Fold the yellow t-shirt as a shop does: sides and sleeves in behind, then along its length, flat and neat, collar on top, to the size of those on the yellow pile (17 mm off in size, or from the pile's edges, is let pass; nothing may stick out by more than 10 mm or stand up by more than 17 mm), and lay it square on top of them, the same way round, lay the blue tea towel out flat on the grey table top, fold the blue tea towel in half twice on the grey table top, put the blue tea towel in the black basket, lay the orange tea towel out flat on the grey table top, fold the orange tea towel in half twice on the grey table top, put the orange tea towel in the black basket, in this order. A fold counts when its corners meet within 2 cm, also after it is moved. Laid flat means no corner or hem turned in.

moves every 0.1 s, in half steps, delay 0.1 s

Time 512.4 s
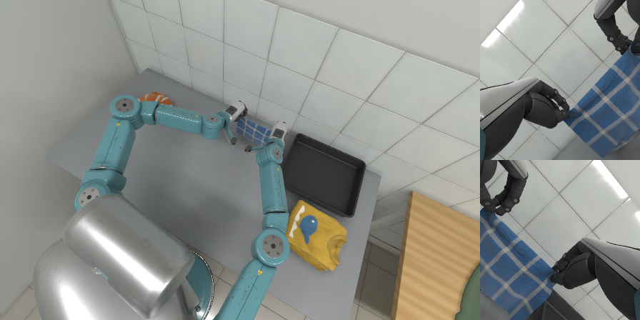C562 R551684381526585546533447578000t514537625i522550626m505551625e529657267 L512684403526585546452552430000t517456622i525446625m504447624e414650371

hold
hold
hold
hold
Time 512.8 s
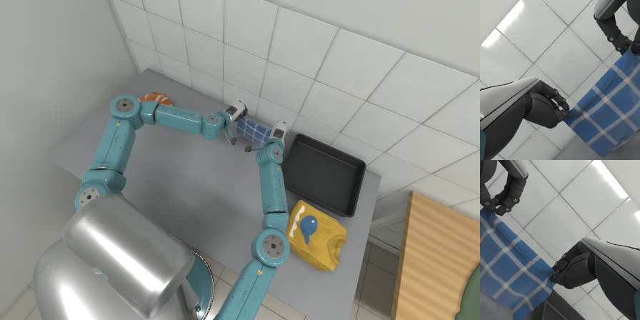C562 R551684381526585546533447578000t514537625i522550626m505551625e530657267 L512684403526585546452552430000t517456622i525446625m504447624e414650371

hold
hold
hold
hold
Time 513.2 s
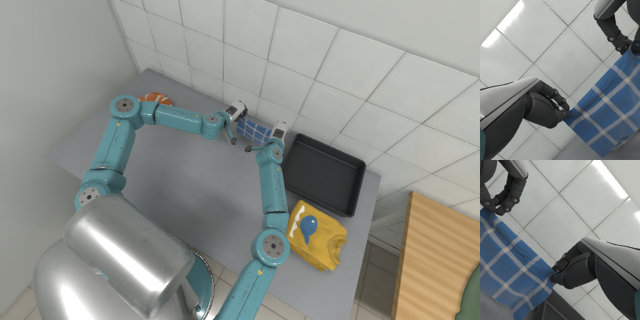C562 R551684381526585546533447578000t514537625i522550626m505551625e530657267 L512684403526585546452552430000t517456622i525446625m504447624e414650371

hold
hold
hold
hold
hold
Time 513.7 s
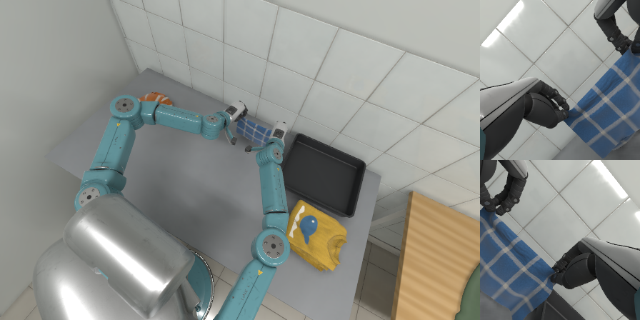C562 R551684381526585546533447578000t514537625i522550626m505551625e530657267 L512684403526585546452553430000t517456622i525446625m504447624e414650371

hold
R502504500 L500504500e500494500
R502508500 L500508500
R500516500 L500516500
R500522498 L498524498502500500500
